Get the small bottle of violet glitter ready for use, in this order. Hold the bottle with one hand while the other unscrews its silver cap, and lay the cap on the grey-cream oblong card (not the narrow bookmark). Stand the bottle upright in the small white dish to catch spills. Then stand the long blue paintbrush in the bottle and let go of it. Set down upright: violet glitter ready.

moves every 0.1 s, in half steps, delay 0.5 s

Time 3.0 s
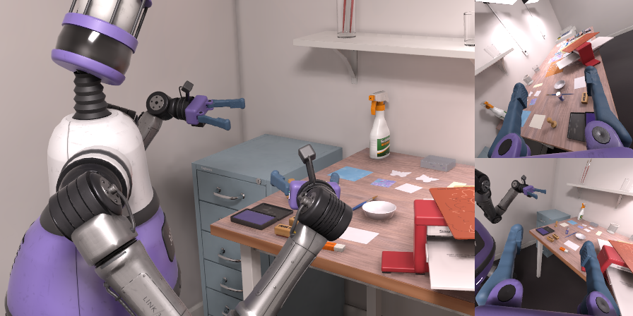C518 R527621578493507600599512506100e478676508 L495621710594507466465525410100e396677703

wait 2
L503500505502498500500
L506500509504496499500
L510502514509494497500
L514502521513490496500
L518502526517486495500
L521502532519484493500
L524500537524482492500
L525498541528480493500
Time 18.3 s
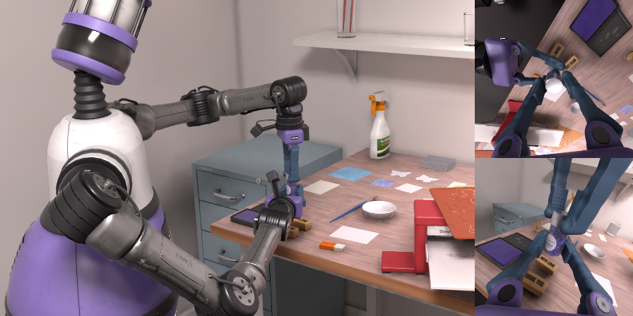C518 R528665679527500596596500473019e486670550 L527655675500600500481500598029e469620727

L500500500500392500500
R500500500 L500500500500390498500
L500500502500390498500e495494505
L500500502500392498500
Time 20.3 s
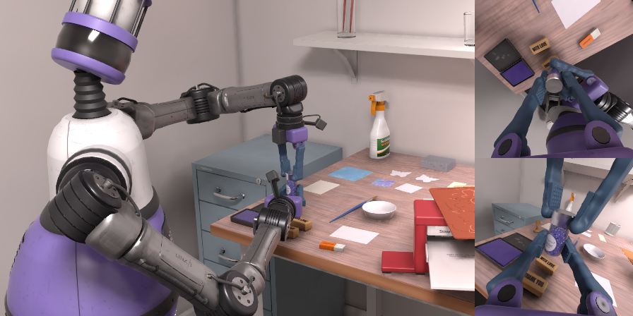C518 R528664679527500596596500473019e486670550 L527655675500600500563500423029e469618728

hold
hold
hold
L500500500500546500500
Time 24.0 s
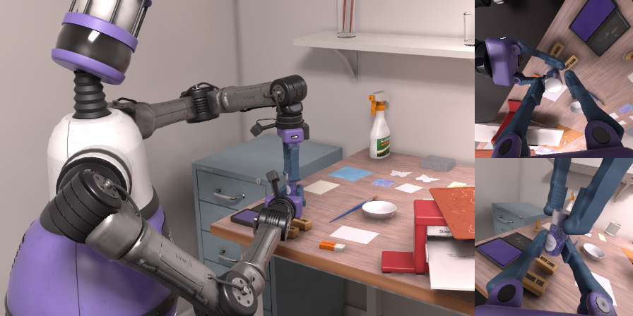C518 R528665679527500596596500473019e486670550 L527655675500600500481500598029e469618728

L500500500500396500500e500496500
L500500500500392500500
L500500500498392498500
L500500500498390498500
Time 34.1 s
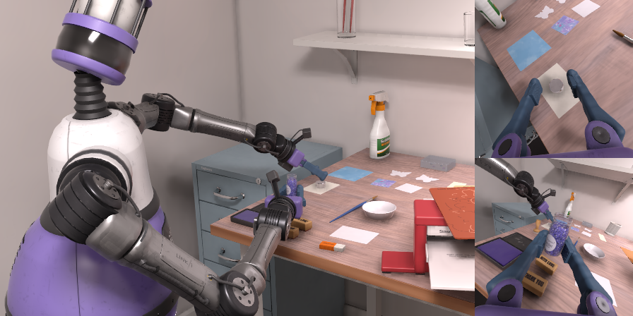C518 R528665679527500596596500473019e486670550 L553682762574563524531500405046e437624740

L462468406500522500500
L463468404500522500500
L465468404498522500503
L465468404498522498500
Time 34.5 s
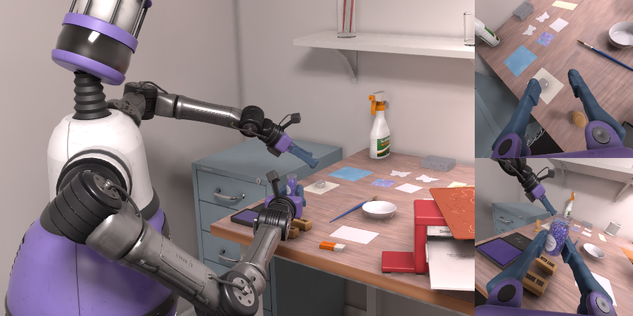C518 R528665679527500596596500473019e486670550 L545668747577562512515500401050e426616742

L463468404500522498504
L463466404500522500500
L462466406498522500500
L464468406498522500500
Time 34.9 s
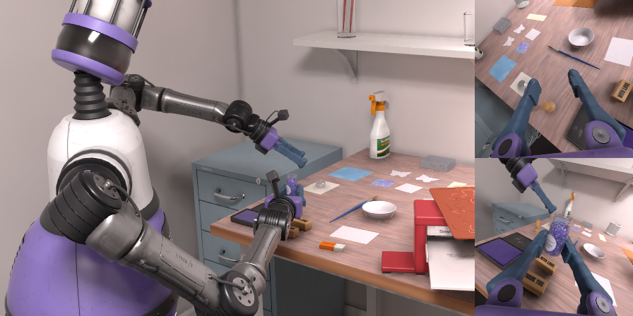C518 R528665679527500596596500473019e486670550 L537661726578562499499500400050e418610743

L465468404500522500500
L470478405500522500500
L482492411498524500497
L504518436498522500500
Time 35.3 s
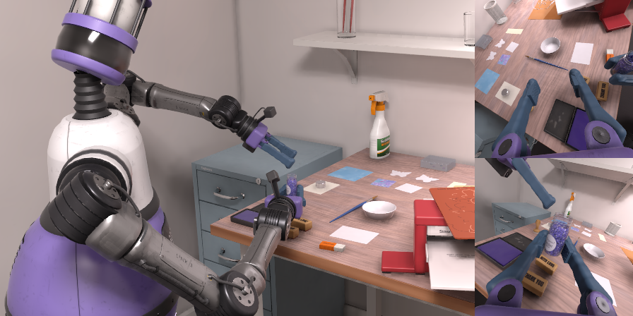C518 R528665679527500596596500473019e486670550 L528653704578561487483500401054e413607742

L523540462500516500495
L531544477500510500500
L527534485
L520522491
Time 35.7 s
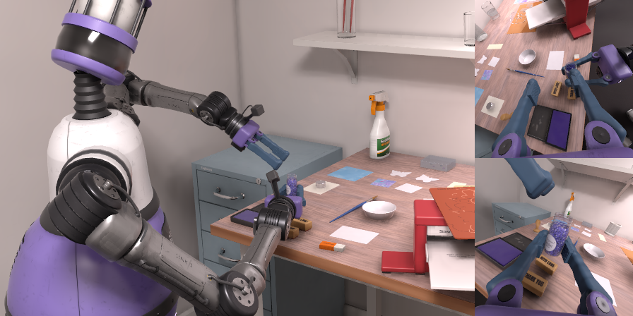C518 R528665679527500596596500473019e486670550 L521647683575561474467500406054e413607742

L513514496
L506506499
hold
hold
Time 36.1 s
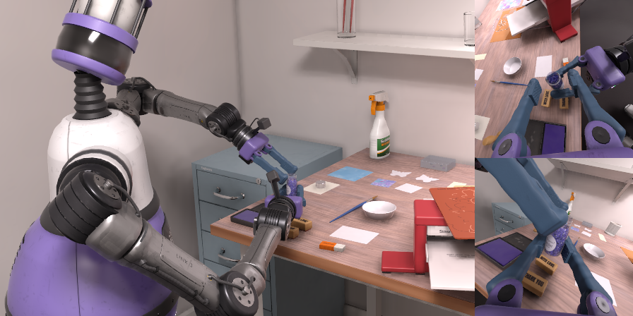C518 R528665679527500596596500473019e486671550 L526655675572561466457500410049e422613743

L498500500500500498460
L500500500500500500460
L500500500500500500460
L500500500500500500470
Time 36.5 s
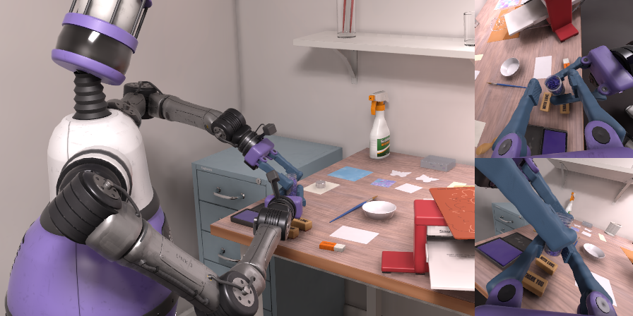C518 R528665679527500596596500473019e486671550 L528658674572561466457500410049e426616742

hold
L500500500
hold
hold
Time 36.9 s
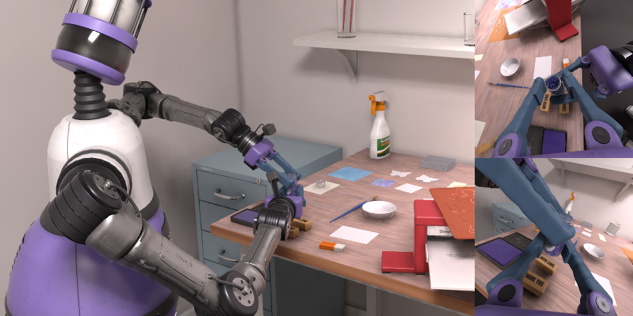C518 R528665679527500596596500473019e486670550 L528658674572561466457500410023e426616742

R500500500500500500536
hold
hold
hold
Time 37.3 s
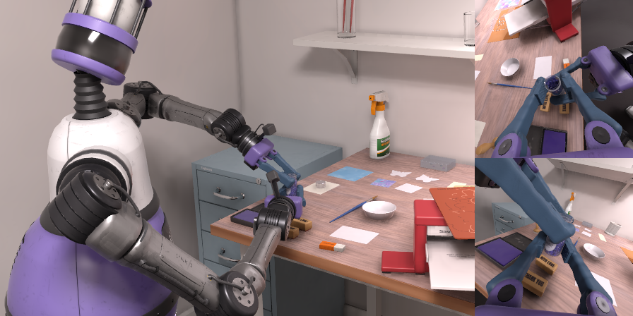C518 R528665679527500596596500473019e486671550 L528658674572561466457500410022e426616742

hold
hold
R499500496 L502496502
R497500483 L504486513
R492500468500500500506 L509478528500498500500
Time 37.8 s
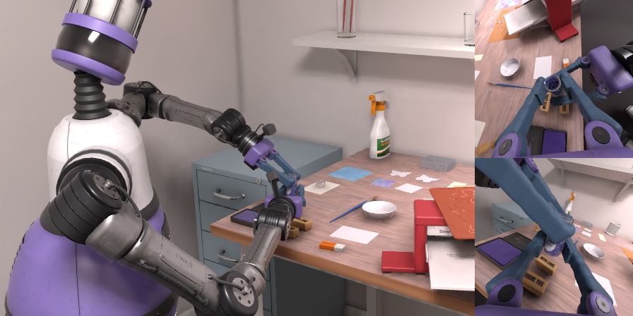C518 R528665679527500596596500473033e486671550 L528658674572561466457500410022e426616742

R484500444 L523478551500492500500
R479500425500500500510 L545484565500484500500
R475500416 L571500556500478498500
R475500414500500500503 L590518543500476498500e566530494
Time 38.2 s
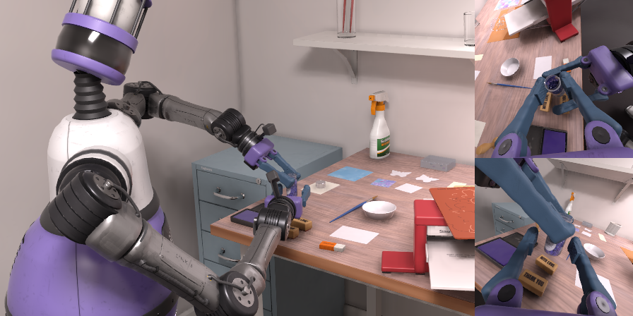C518 R528665678527500596596500473055e486671550 L528657674572561466457500410022e426616742

R479500423 L598528532500476500500
R482500434e490502431 L601528526500476500500
R483500446 L601530524500476500500
R487500461 L601528526500476498500
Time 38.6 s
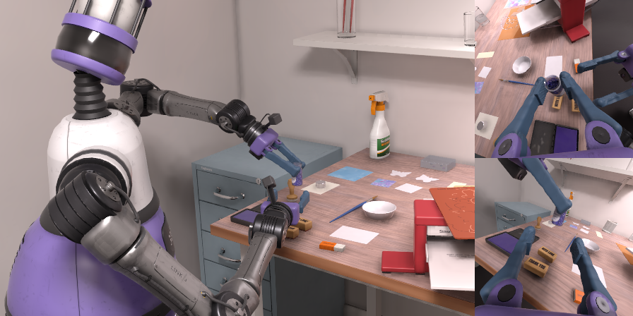C518 R524665667528500596596500472065e482677539 L534653684574561470462500407022e425615743

R492500474 L599530526502476498500
R497500485500500498503 L593532523502478498500
R499500494 L584534521500478500500
L568536518500480500500
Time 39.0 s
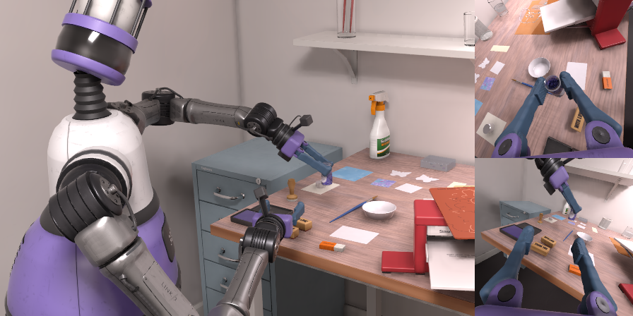C518 R519665649528501596596500472068e477681523 L555658692578561483479500402022e442622740

L545538510500484498500
L526538505500488498500e522514480
L512528502500492498500
L504516501
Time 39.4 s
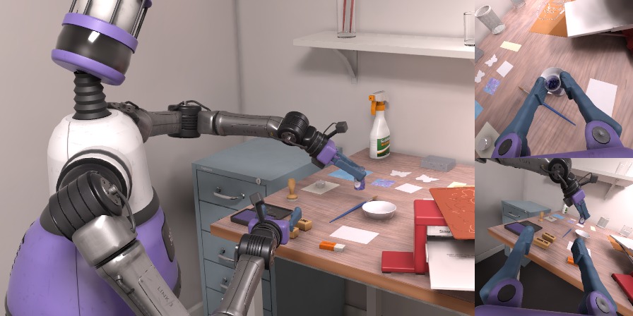C518 R517665643528500596596500472068e475681516 L577665698580561497496500400022e459631732

hold
hold
hold
hold
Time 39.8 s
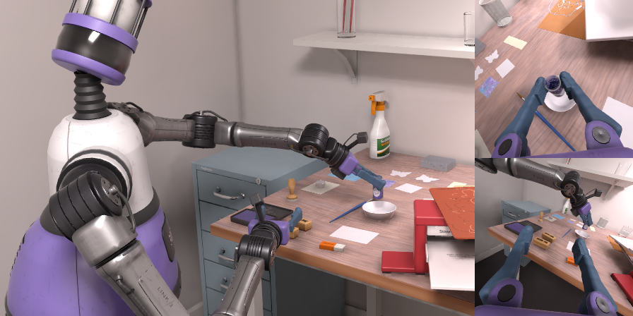C518 R517665643528500596596500472071e475680516 L588673701579560506508500400022e468636724

hold
L500502500
L498512500
L496524499
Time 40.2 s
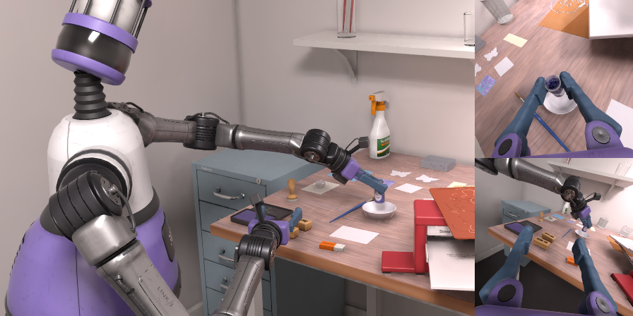C518 R517665643528500596596499472071e475680516 L588675701580560508510500400022e469637724

L498530502
L498530502
L498526500
L498522500
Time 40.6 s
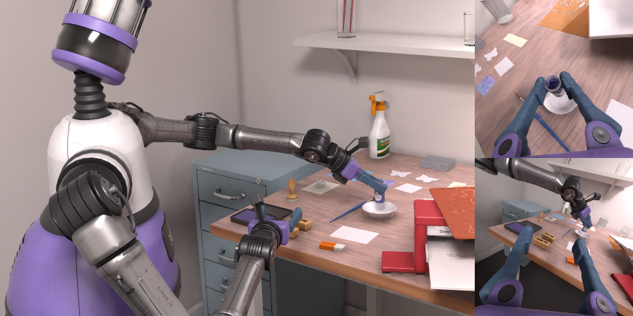C518 R517665643528500596596499472071e475680516 L588675701580560508510500400022e469637724

L500514500
L500508500500500500522
hold
hold
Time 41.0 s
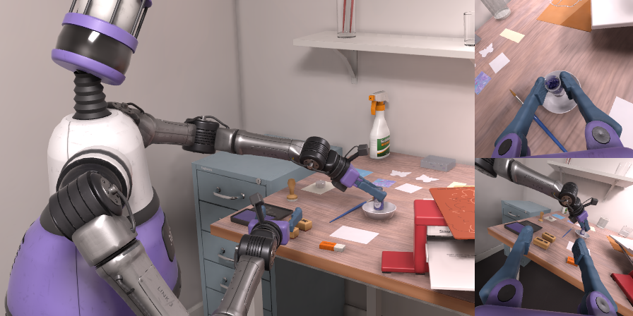C518 R517665643528500596596499472071e475680516 L588681701580560508510500400022e468639723

hold
L500498500
L494486499
L488468500500496500496
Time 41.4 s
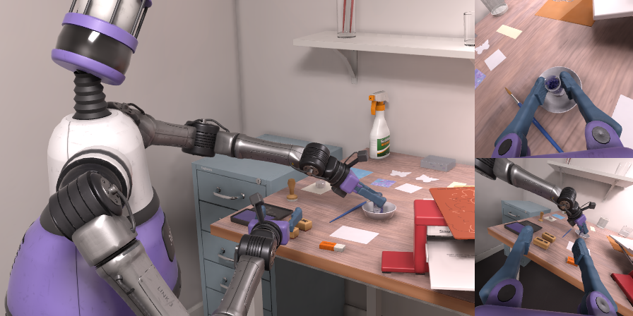C518 R517665643528500596596499472071e475680516 L587684701580560508510500400023e468641723

L483450503500488500500
L482444507502478500494
L486462522502470500500
L489482541500466498500
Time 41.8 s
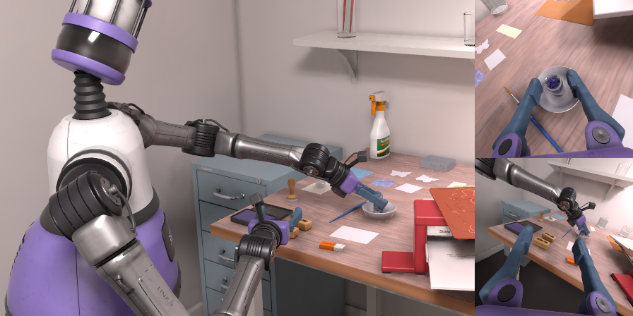C518 R517665643528500596596499472071e475680516 L587685701580560508510500400044e468641723

L487498550500464498500e502500498
L486504554500464498496
L486510552502464498500
L487518547502464500500
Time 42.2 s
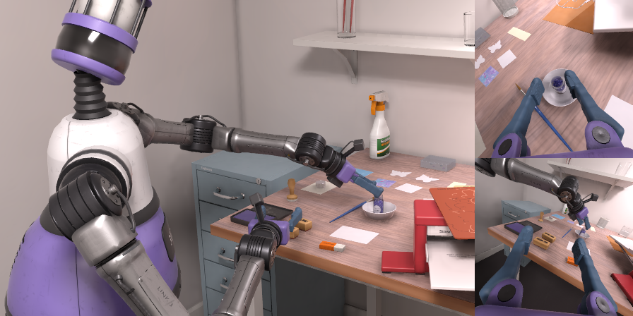C518 R517665643528500596596499472071e475680516 L584675702579560515519500402038e467638725

L490520533500468498500
L494524523500472498500e517508483
L496526513502478500500e521496486
R500500500 L499522506502484500497e521490487
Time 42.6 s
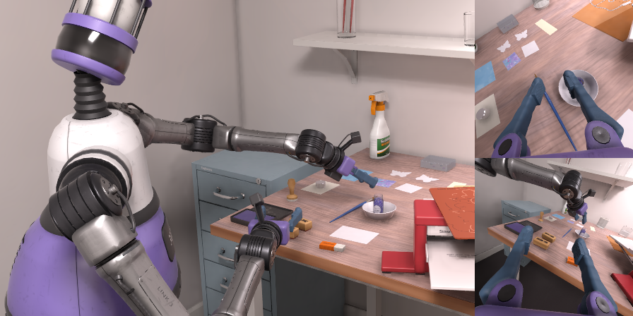C518 R517665643528500596596499472071e475680516 L581673712573559536544500410034e467638724

L498516502500488500497e514494490
L498510500500492500500e509498494
hold
hold
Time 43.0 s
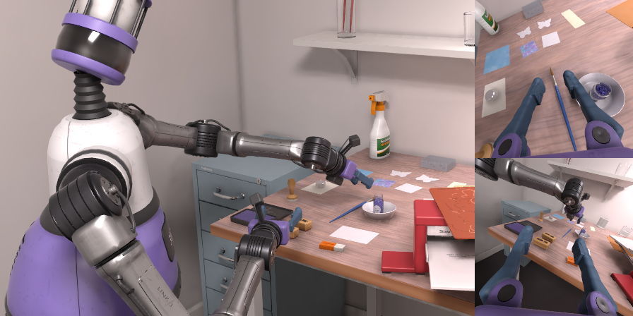C518 R517665643528500596596499472071e475680516 L579678720562558553565500424034e470641721

hold
hold
hold
hold
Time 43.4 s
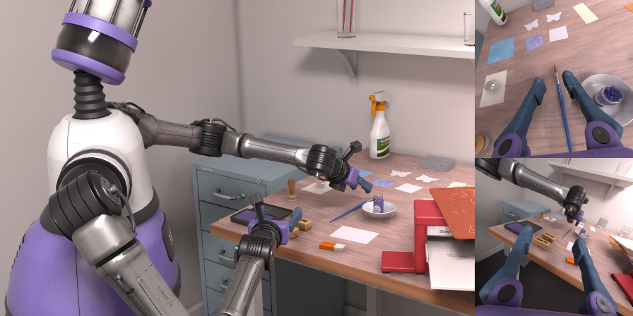C518 R517665643528500596596499472071e475680516 L578681721557557559572501431031e474640719

L502514502
L501530504e503502496
L501540504e503500496
L502540502498502498500e505500497
L502534500e503502496
L500522500500500500486e505502495
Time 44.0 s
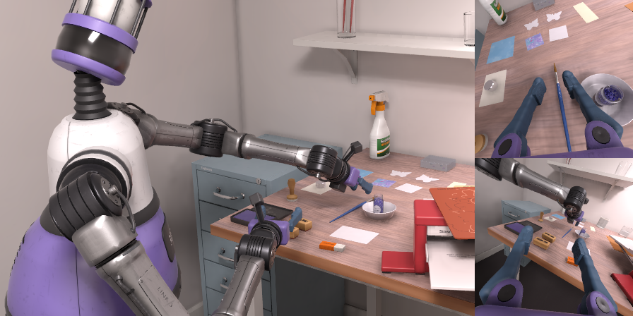C518 R517665643528500596596499472071e475681516 L578681721556557559572501431031e474640719

L500516500e503500496
L500510500500500500484e502500498
L500510498
L500512498
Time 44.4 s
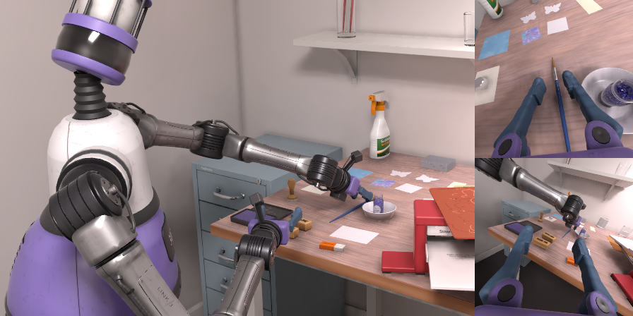C518 R517665643528500596596499472071e475680516 L579689721557557559572500431031e474640718

L500512498498500502492
L502512498498500502492
L503512496498502502492
hold
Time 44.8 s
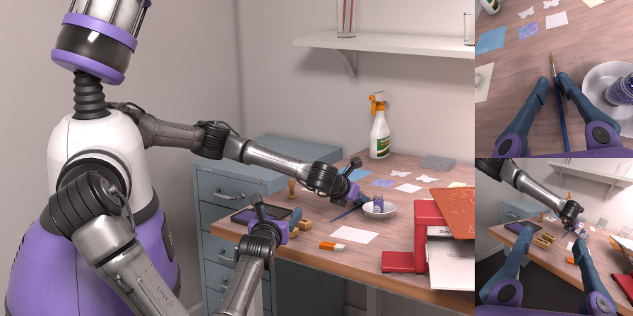C518 R517665643528500596596499472071e475680516 L579692722557557559572500431016e475640717

L503510496
L503494496498500500500
L503476494496496499500
L505454493486488497500
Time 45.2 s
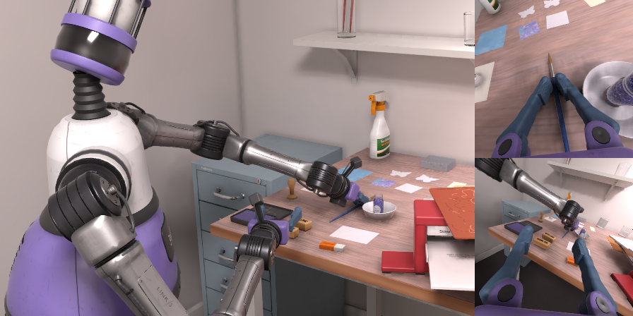C518 R517664643528500596596499472071e475680516 L578693722557557559572500431007e475640717

L506444487478482498500
L509448485474478497500
L511454486472476497500
L511456486472476495500
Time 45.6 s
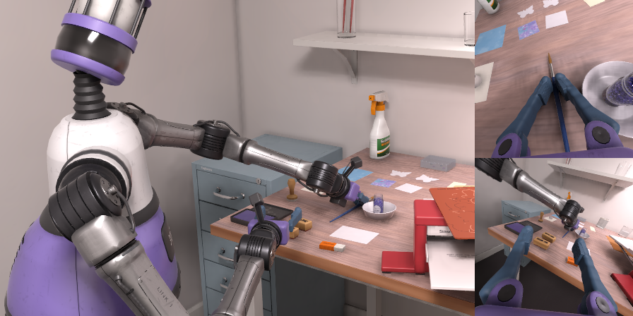C518 R517665643528500596596499472071e475681516 L579692721557558559572500430006e475640717

L510456488472476495500
L510458488470476495500
L510458490470476497500
L510458492472476497500
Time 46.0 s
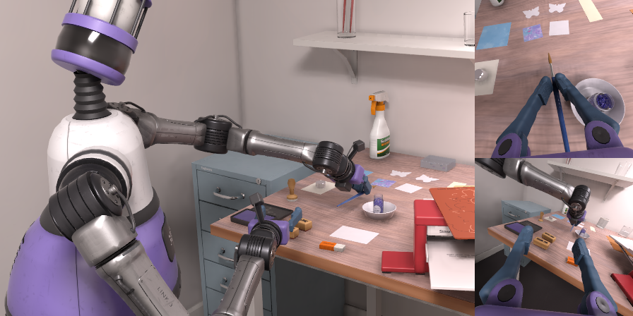C518 R517665643528500596596499472071e475680516 L580682719551565556580489441006e478636716

L508458491472476495500
L508460491472478495500
L507464493472478495500
L510464492470476495500
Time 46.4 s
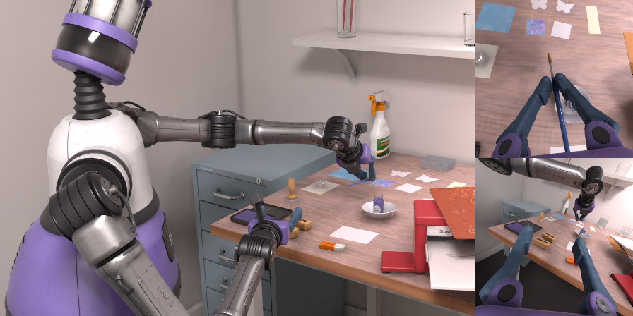C518 R517665643528500596596499472071e475680516 L582672716543575549588475461006e482633713

L508466491470476497500
L506468491472476497500
L506472491472476495500
L506474491472476495500
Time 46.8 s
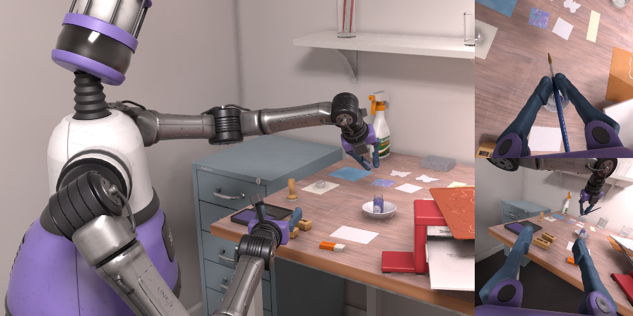C518 R517665643528500596596499472071e475681516 L584663714538584539593466484006e486629710

L504476491472476495500
L502478490472476495500
L502482490470478497500
L502486488470478497500
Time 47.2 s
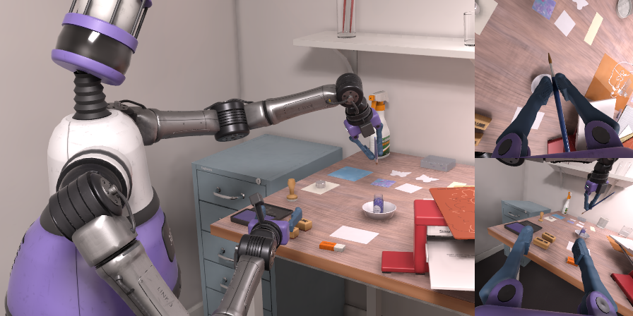C518 R517665643528500596596499472071e475681516 L586655712534590526592462510006e490625707

L500488488472476495500
L499492486472476495500
L496494487470476497500
L496496487470476497500
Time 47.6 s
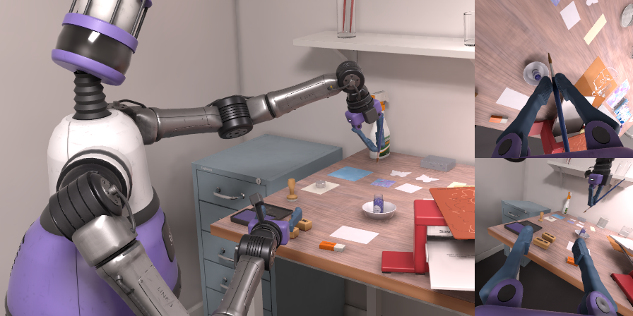C518 R517665643528500596596500472071e475680516 L587650710534593513586463535006e491622705

L496496487472478495500
L496498487472478495500
L496498487470476497500
L494500491474478497500
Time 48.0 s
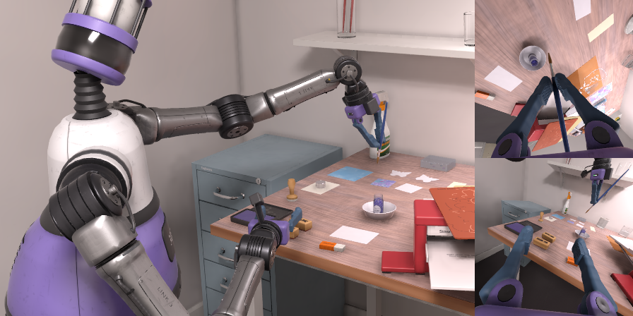C518 R517665643528500596596499472071e475680516 L587647707537593498577471557006e491622705

L494500491478482496500
L496502491482486497500
L497504495486490497500
L498504498490494498500
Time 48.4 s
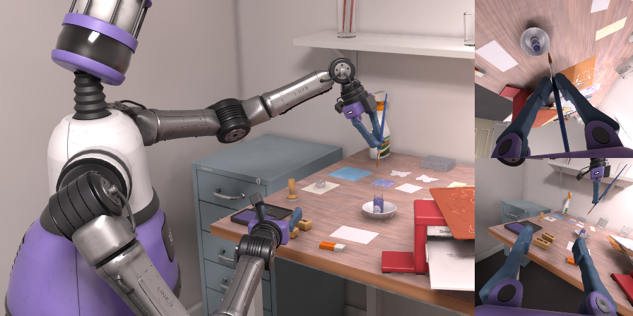C518 R517665643528500596596499472071e475680516 L586646704541590485564483575006e489625708

L498504498494496499500
hold
hold
L500514500500500498500
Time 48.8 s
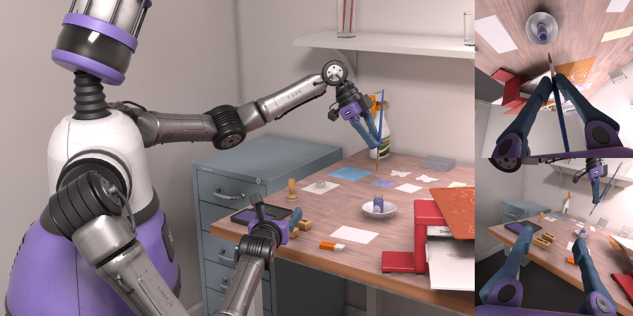C518 R517665643528500596596499472071e475680516 L585646702546585476552496585006e485630710

L500532500499500496500
L500548500499500494500
L502554500499500492500
L500550498
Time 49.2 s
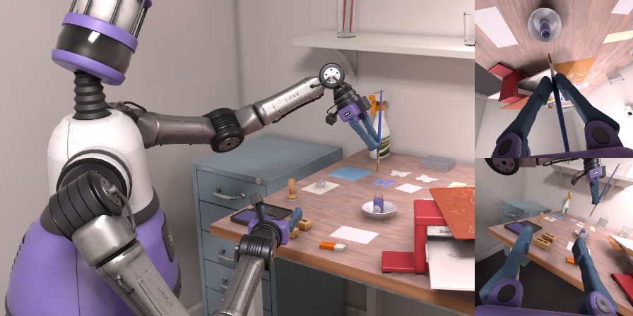C518 R517665643528500596596499472071e475680516 L585647701548583473549500587006e484632711

L500544500
L500542500
L500546500
L500548500
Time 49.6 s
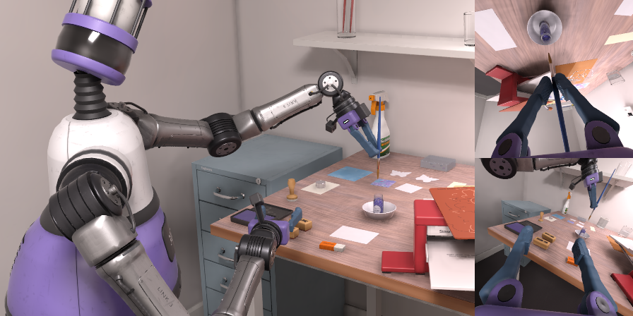C518 R517665643528500596596499472071e475680516 L585653701550582473549499587006e482636712

L500546500
L500538500
L500528500
L498520500
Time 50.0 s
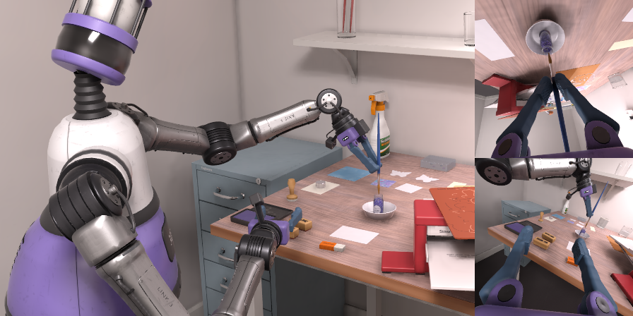C518 R517665643528500596596499472071e475680516 L585664701552581473549498587006e479642712

L498512500
L500504500
L500504500500500500500
hold
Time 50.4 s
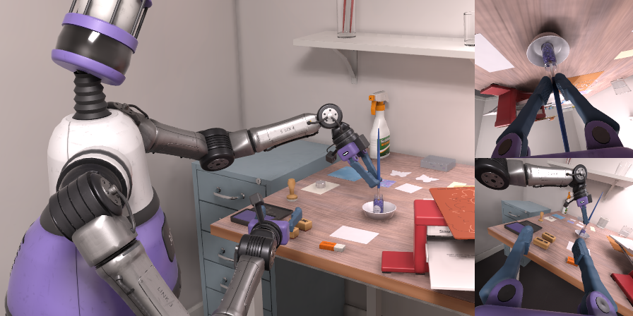C518 R517665643528500596596499472071e475680516 L585673701552581473549498587006e478646711

hold
hold
hold
hold
